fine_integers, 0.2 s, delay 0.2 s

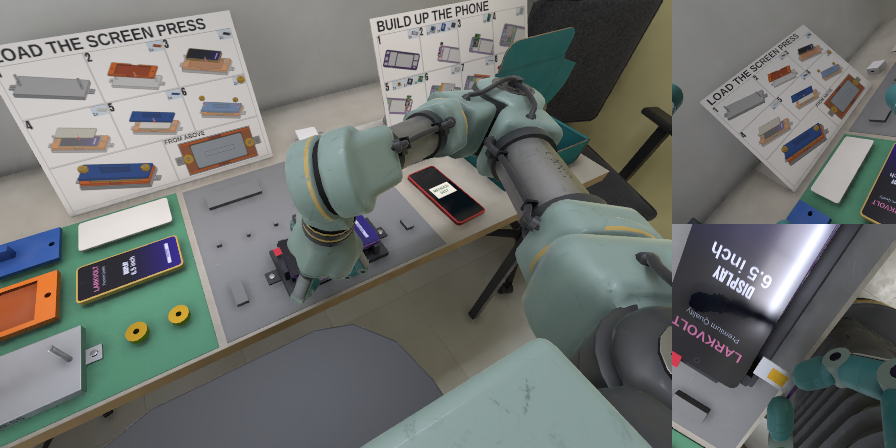R 344 -138 852, 18 0 -98, -98 -3 -18, 68, tips 0 -92 137, 16 7 132, -16 6 132. L 503 277 1045, 75 -66 -6, -66 -75 -1, 142, tips 0 82 147, 71 -41 147, -71 -41 147. Base. Head -27 49. Camera 94 -34 1288, 58 -30 -76, -45 -89 0
34442,-13827,85173,-21624,20934,-1869,6794,0,-9202,13749,1576,651,13186,-1565,620,13191,50317,27690,104483,18606,-7129,17571,14210,0,8201,14657,7109,-4103,14653,-7108,-4105,14653,0,0,0,-4722,8558

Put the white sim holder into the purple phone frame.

34322,-13729,84468,-21745,20699,-1810,5491,0,-9530,13592,1162,550,12966,-1084,548,12968,50312,27698,104483,18615,-7146,17571,14210,0,8201,14657,7109,-4103,14653,-7109,-4105,14652,10,20,-1,-4735,8558
